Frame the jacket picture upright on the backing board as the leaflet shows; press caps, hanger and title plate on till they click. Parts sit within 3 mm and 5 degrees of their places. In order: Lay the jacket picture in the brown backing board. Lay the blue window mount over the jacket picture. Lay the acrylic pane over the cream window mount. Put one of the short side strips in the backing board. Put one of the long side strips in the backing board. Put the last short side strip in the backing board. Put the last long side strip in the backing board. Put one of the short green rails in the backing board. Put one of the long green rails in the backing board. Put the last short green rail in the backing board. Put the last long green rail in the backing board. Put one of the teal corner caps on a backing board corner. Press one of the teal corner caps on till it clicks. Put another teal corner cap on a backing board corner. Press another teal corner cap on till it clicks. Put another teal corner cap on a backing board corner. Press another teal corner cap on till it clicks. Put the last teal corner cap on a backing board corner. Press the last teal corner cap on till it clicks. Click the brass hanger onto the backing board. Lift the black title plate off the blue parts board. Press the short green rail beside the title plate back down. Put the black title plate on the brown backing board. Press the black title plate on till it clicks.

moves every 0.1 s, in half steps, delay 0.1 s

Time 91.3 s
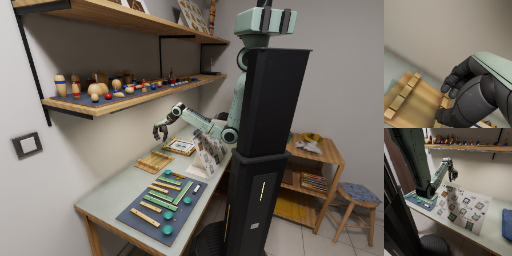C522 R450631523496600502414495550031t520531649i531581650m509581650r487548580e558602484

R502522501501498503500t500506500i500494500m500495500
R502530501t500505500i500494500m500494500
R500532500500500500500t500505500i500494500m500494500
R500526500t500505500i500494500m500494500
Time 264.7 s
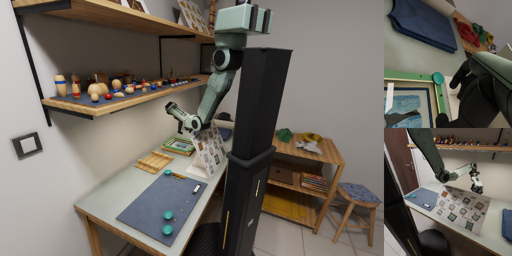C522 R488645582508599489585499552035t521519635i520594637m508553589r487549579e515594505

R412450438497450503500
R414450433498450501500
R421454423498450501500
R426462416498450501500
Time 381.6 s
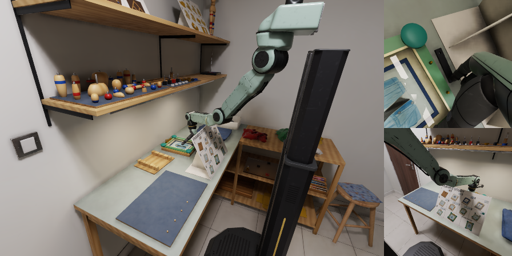C522 R500671567453588487589546493081t519488648i519624649m508552589r487549580e548582505

R496506489
R493506481498500501500
R489506474
R485508469497500499500
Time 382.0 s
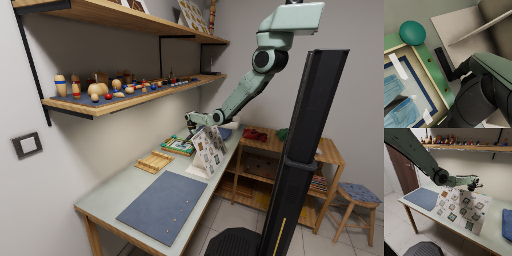C522 R500671566454588487589545493082t519488648i521626648m508552589r487549580e547583504

R481508464i500499500
R477508459499502496500i499498500
R476510456498500494500i499497501
R472510453495500493500i499496501
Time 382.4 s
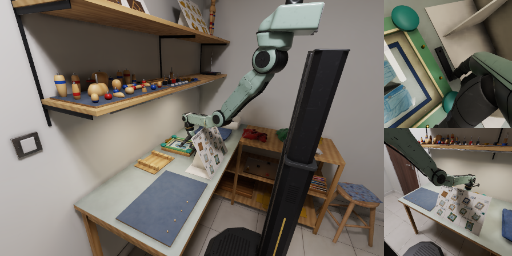C522 R496672559457589487590542492082t519488648i521627647m508552589r487549580e546584500

R472510451495500493500i499493502
R470510451497500492500i500492502
R468508452496500495500i500492503
R467506455497500497500i500492502
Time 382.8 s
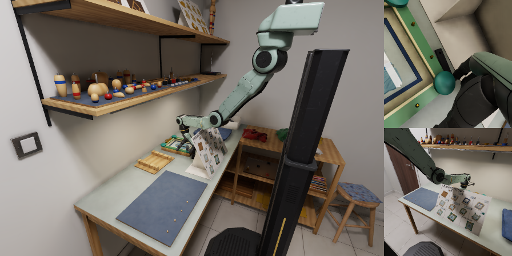C522 R490673548464592485593535492080t519488648i520621649m508552589r487549580e541583497

R466506457i500492502
R464506458
R462504458i501496501
R461504461
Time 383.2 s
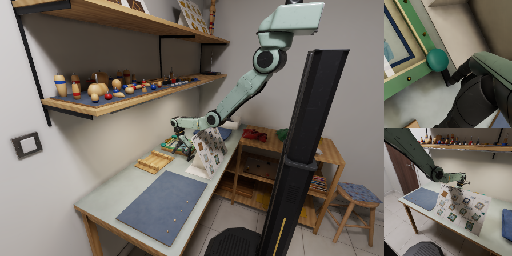C522 R483673539466593485594533492076t519488648i519614651m508552589r487549580e536583494

R459504462i501499500
R461504461
R462504460
R464506458
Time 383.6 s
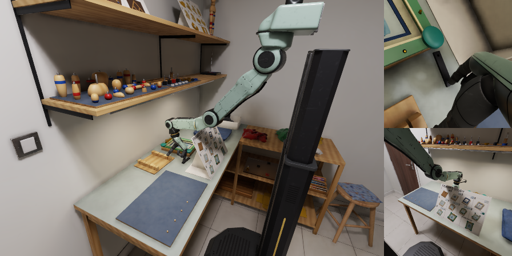C522 R475673531466593485594533492076t519488648i520613651m508552589r487549580e532581491

R465506455
R469506454
R472506457
R475506460
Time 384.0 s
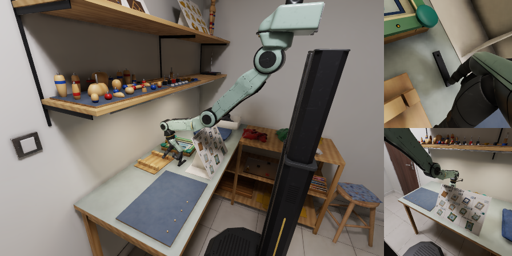C522 R468673522467593485594533492076t519488648i521613651m508552589r487549580e527579488

R480506467i499499500
R484506472
R488506479
R493506486i500499501
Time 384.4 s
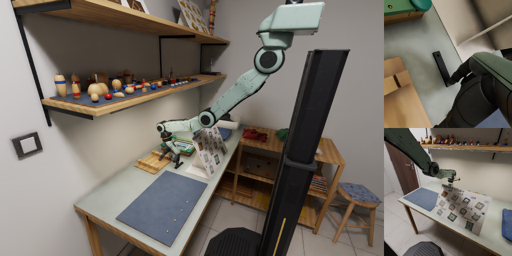C522 R464673515467593485594533492076t519488648i520613651m508552589r487549580e525579485

R495506491i500498501
R498506494i500499500
Ri500500499
Ri500502499
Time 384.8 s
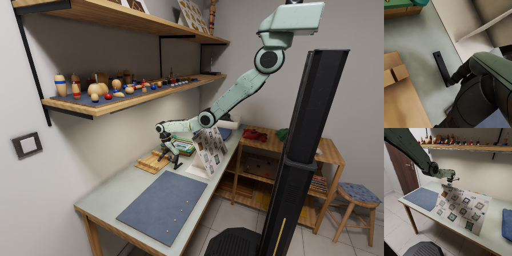C522 R463673513466593484594533492075t519488648i520612652m508552589r487549580e525579484

hold
Ri501500501
hold
Ri501502500
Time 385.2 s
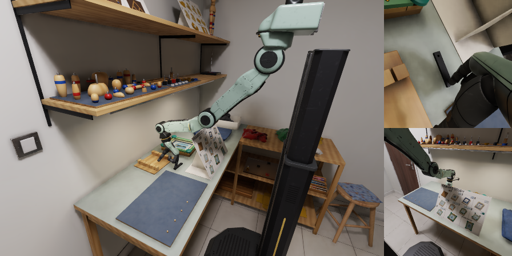C522 R463673513466593484594533492075t519488648i520612652m508552589r487549580e525579484

hold
Ri501504499
Ri501505499
hold
Ri501505499
hold
Ri501505499
Ri501506499
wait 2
